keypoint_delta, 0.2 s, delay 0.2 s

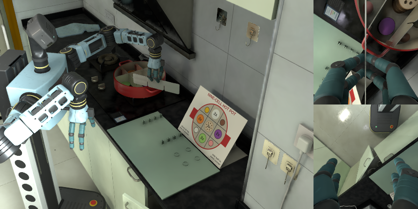R -276 874 1047, 0 100 0, 18 0 98, 112, tips 19 -66 131, 19 66 131, -19 66 131, -19 -66 131. L -8 1002 1649, 0 100 0, 43 0 90, 0, tips 18 5 130, 19 -6 130, -19 -6 130, -19 5 130. Base. Camera 1213, 0 58 82, 100 0 0

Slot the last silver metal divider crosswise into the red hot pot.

R500500500t500500500i500500500m500500500r500500500 L478499544494501503507501499t500479487i500533475m500534475r500468476 B500500500
